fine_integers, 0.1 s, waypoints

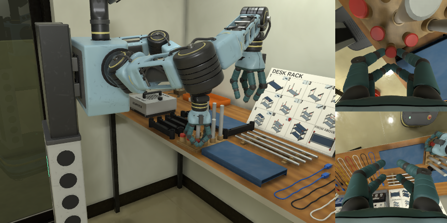R 402 -360 1060, 0 0 -100, 0 100 0, 22, tips 19 -19 131, 19 19 131, -19 19 131, -19 -19 131. L 370 -142 823, 0 0 -100, 94 -35 0, 18, tips 19 17 130, 19 -18 131, -19 -6 127, -19 5 127. Base. Camera -189 -1064 1297, 40 86 -31, 91 -42 1
40216,-35984,105984,3,-31402,-12,2206,1857,-1912,13121,1857,1914,13110,-1857,1914,13110,-1857,-1916,13112,36974,-14249,82293,-25824,-17881,-42,1821,1857,1676,13009,1857,-1765,13060,-1857,-568,12670,-1857,491,12680,0,0,0

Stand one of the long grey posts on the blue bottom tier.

40219,-35991,105958,2,-31412,3,2163,1857,-1861,13132,1857,1947,13144,-1857,1947,13144,-1857,-1949,13145,36986,-14189,83802,-25816,-17877,-47,256,1857,-1028,11625,1857,2186,10509,-1857,2129,10795,-1857,-2147,10755,0,0,0
